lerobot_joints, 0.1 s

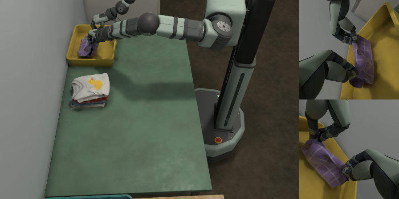R joints 109 2 34 72 16 20 -26, 699 -31 875, 35 5 -93, 90 24 36, 0, tips 18 37 103, 17 50 106, 3 44 105, -11 41 102. L joints 109 14 33 74 -1 3 -65, 685 69 872, 36 -2 -93, -66 71 -27, 0, tips 14 -30 105, 16 -42 105, 3 -40 106, -11 -38 102. Torso joints 682. Base. Camera 203 1219 1920, 10 -61 -79, -99 -15 -1
{"right_j1.pos": 109.1, "right_j2.pos": 1.6, "right_j3.pos": 34.0, "right_j4.pos": 71.9, "right_j5.pos": 16.4, "right_j6.pos": 20.0, "right_j7.pos": -26.0, "right_grip.pos": 0, "right_thumb_x.pos": 17.8, "right_thumb_y.pos": 37.2, "right_thumb_z.pos": 102.8, "right_index_x.pos": 16.8, "right_index_y.pos": 49.9, "right_index_z.pos": 105.8, "right_middle_x.pos": 3.0, "right_middle_y.pos": 44.2, "right_middle_z.pos": 104.6, "right_ring_x.pos": -10.6, "right_ring_y.pos": 40.9, "right_ring_z.pos": 102.4, "left_j1.pos": 108.9, "left_j2.pos": 14.2, "left_j3.pos": 33.5, "left_j4.pos": 73.7, "left_j5.pos": -1.4, "left_j6.pos": 3.4, "left_j7.pos": -65.3, "left_grip.pos": 0, "left_thumb_x.pos": 13.7, "left_thumb_y.pos": -29.7, "left_thumb_z.pos": 105.3, "left_index_x.pos": 16.2, "left_index_y.pos": -42.2, "left_index_z.pos": 105.4, "left_middle_x.pos": 3.1, "left_middle_y.pos": -40.2, "left_middle_z.pos": 105.6, "left_ring_x.pos": -10.8, "left_ring_y.pos": -38.0, "left_ring_z.pos": 102.2, "t1.pos": 681.9, "forward.pos": 0.0, "left.pos": 0.0, "turn_left.pos": 0.0}

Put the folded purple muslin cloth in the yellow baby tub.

{"right_j1.pos": 109.2, "right_j2.pos": 1.5, "right_j3.pos": 34.5, "right_j4.pos": 71.8, "right_j5.pos": 18.6, "right_j6.pos": 15.6, "right_j7.pos": -25.3, "right_grip.pos": 0, "right_thumb_x.pos": 14.9, "right_thumb_y.pos": 48.7, "right_thumb_z.pos": 97.7, "right_index_x.pos": 16.6, "right_index_y.pos": 37.3, "right_index_z.pos": 101.0, "right_middle_x.pos": 3.8, "right_middle_y.pos": 40.0, "right_middle_z.pos": 102.6, "right_ring_x.pos": -10.6, "right_ring_y.pos": 40.8, "right_ring_z.pos": 102.4, "left_j1.pos": 108.4, "left_j2.pos": 14.2, "left_j3.pos": 33.8, "left_j4.pos": 73.1, "left_j5.pos": 0.1, "left_j6.pos": -0.5, "left_j7.pos": -63.1, "left_grip.pos": 0, "left_thumb_x.pos": 15.1, "left_thumb_y.pos": -51.0, "left_thumb_z.pos": 97.2, "left_index_x.pos": 16.6, "left_index_y.pos": -29.5, "left_index_z.pos": 99.5, "left_middle_x.pos": 4.1, "left_middle_y.pos": -33.6, "left_middle_z.pos": 101.7, "left_ring_x.pos": -10.8, "left_ring_y.pos": -37.8, "left_ring_z.pos": 102.1, "t1.pos": 681.9, "forward.pos": -0.1, "left.pos": 0.1, "turn_left.pos": 0.0}
